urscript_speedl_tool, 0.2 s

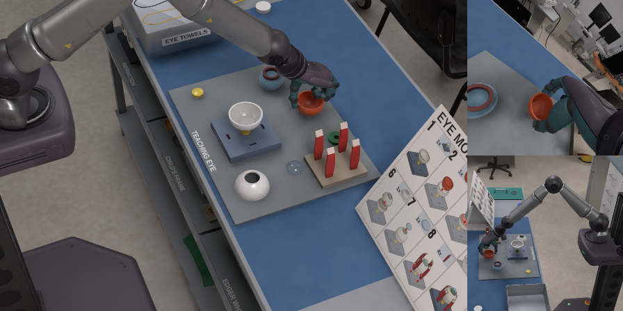R 173 1248 1289, 0 100 0, 92 0 39, 62, tips 15 7 124, 23 83 126, 6 84 126, -10 40 66, -22 39 60. Base. Camera 1295, 0 75 67, 100 1 0

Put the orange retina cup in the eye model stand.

speedl(in_tool([-0.001, 0.001, -0.003, 0.00, 0.00, 0.00]), a=5)
rq_move(136)
set_thumb([0.000, 0.037, 0.000])
set_index([0.001, -0.014, 0.000])
set_middle([-0.001, -0.016, -0.002])
set_ring([0.000, -0.002, -0.016])
set_little([0.002, 0.000, -0.005])
set_base([0.000, 0.000, 0.00])
